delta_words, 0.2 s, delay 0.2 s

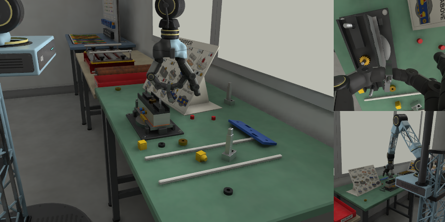R 11 288 950, 0 100 0, 99 0 14, 6, tips 0 -17 157, 30 94 176, 0 12 159, -30 95 176. Base. Camera 423, 0 36 93, 100 -1 0

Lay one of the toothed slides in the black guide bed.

R left 53 down 4 away 34 ccw 13 tipleft 1 close 6t500507496i500500500m500488493r500500500 B500500500
